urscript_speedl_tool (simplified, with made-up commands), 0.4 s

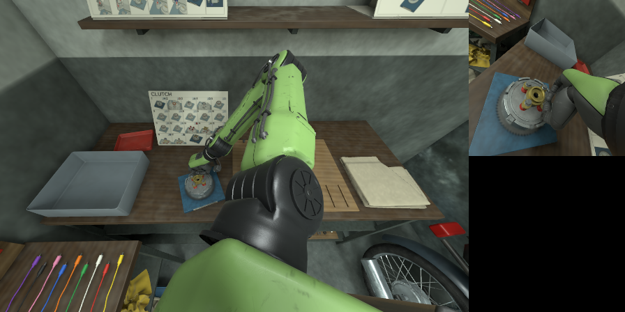R -152 610 373, 1 100 0, -99 1 11, 0, tips 18 35 106, 18 56 108, 7 44 68, -10 40 60. Base. Head -66 52. Camera 704, 0 79 61, 100 0 0

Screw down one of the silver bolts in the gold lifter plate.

speedl(in_tool([-0.001, -0.004, -0.002, 0.13, 0.13, 0.59]), a=5)
rq_move(255)
set_thumb([0.000, 0.002, -0.002])
set_index([0.001, 0.000, -0.003])
set_middle([0.000, 0.000, -0.007])
set_ring([0.000, 0.003, -0.004])
set_base([0.000, 0.000, 0.000])
set_head([0.00, 0.00])
